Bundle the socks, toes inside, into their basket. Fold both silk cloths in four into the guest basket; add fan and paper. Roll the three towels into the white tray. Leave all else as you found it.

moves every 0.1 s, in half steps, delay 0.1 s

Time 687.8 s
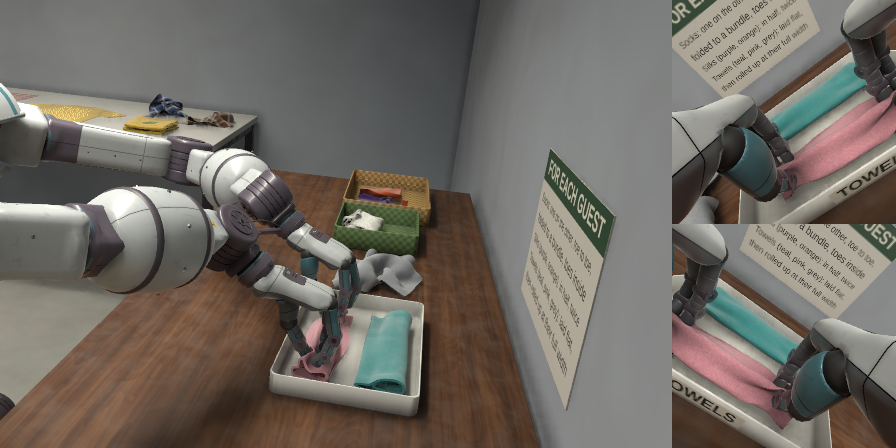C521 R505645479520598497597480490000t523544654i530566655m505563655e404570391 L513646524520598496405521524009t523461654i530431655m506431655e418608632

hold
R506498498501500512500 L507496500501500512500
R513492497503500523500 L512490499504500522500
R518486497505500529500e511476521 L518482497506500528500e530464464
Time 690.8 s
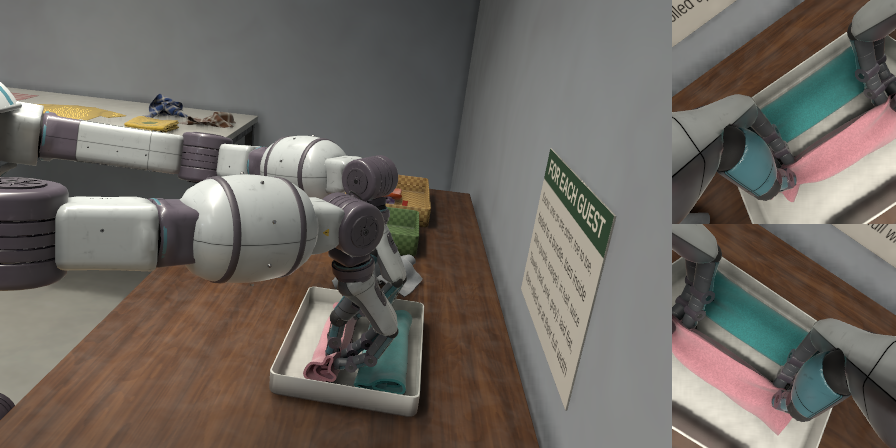C521 R517644477458590514590543495000t523544654i530566655m506561654e416575413 L524644522456590501414457526006t522459654i530433655m506433655e436597598

R504506499 L506504498
R509508498500500503500 L509506498500500503500
R510508497500500503500 L510508497
R509506498 L509506498500500503500
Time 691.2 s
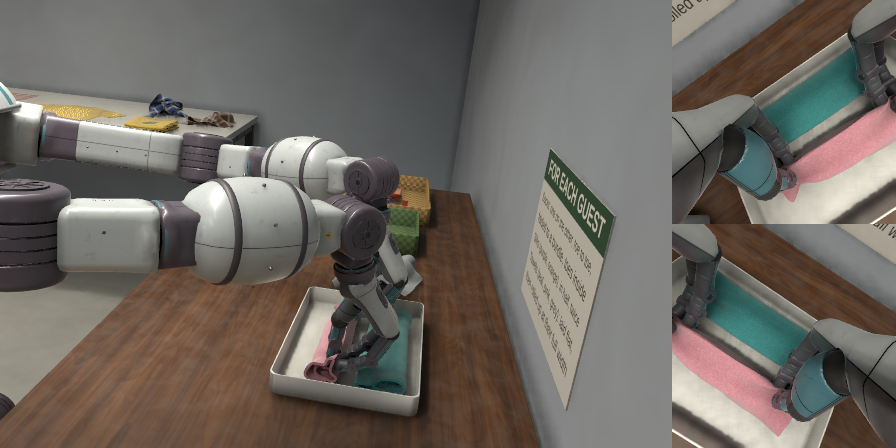C521 R518645477457589514590544495000t523544654i530566655m506561654e417576415 L525645522455589501414456526006t523459654i530433655m506433655e436597595

hold
hold
hold
hold
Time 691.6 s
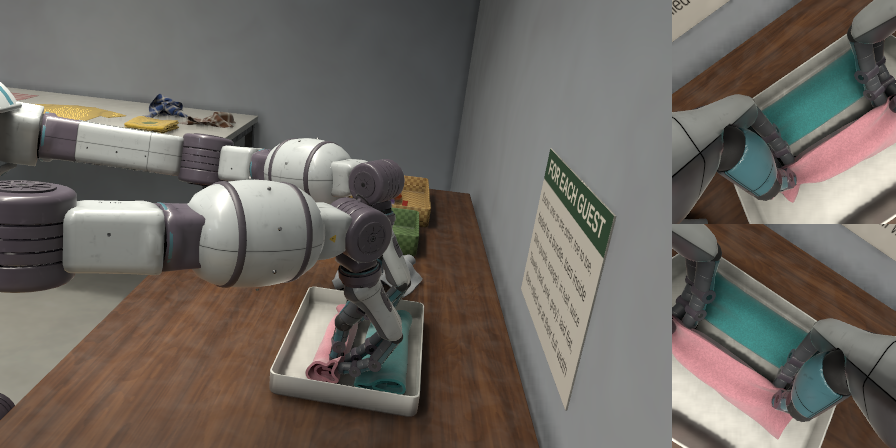C521 R518645477456589515589545495000t523544654i530566655m506561654e417576415 L526646521454589501414455526006t523459654i530433655m506433655e437597594

hold
R500498500
L500500503
hold
hold
